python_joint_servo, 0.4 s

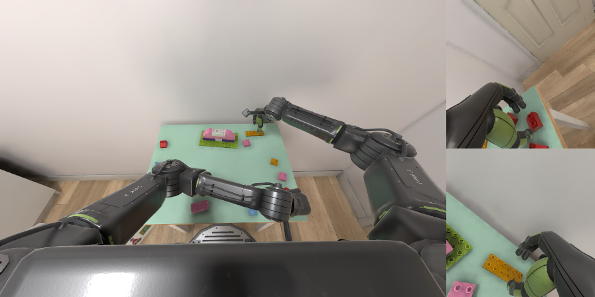R joints 66 36 -79 83 41 -60 53, 605 -182 803, -1 -2 -100, 100 4 -1, 46, tips 15 17 124, 24 77 125, 6 77 126, -10 40 66, -21 39 60. L joints 49 -9 -94 106 27 -74 25, 212 -225 803, 16 2 -99, -10 100 0, 37, tips 15 -21 125, 24 -73 125, 6 -73 125, -10 -40 66, -21 -39 59. Torso joints 389. Base. Head -1 55. Camera 95 -4 1347, 57 -1 -82, -2 -100 0
right.servo_j([1.144, 0.631, -1.385, 1.448, 0.722, -1.040, 0.925])
right.gripper.move(0.046)
right.move_thumb(0.015, 0.017, 0.124)
right.move_index(0.024, 0.077, 0.125)
right.move_middle(0.006, 0.077, 0.126)
right.move_ring(-0.010, 0.040, 0.066)
right.move_little(-0.021, 0.039, 0.060)
left.servo_j([0.854, -0.151, -1.633, 1.856, 0.471, -1.289, 0.429])
left.gripper.move(0.037)
left.move_thumb(0.015, -0.021, 0.125)
left.move_index(0.024, -0.073, 0.125)
left.move_middle(0.006, -0.073, 0.125)
left.move_ring(-0.010, -0.040, 0.066)
left.move_little(-0.021, -0.039, 0.059)
torso.move(0.389)
base.move(0.000, 0.000, 0.000)
head.move(-0.016, 0.960)

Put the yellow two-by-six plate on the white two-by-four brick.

right.servo_j([1.145, 0.625, -1.384, 1.448, 0.719, -1.046, 0.928])
right.move_thumb(0.015, 0.015, 0.125)
right.move_index(0.023, 0.080, 0.126)
right.move_middle(0.006, 0.074, 0.124)
right.move_little(-0.022, 0.039, 0.059)
left.servo_j([0.853, -0.148, -1.633, 1.861, 0.471, -1.290, 0.430])
left.gripper.move(0.038)
left.move_index(0.024, -0.073, 0.126)
head.move(-0.019, 0.958)
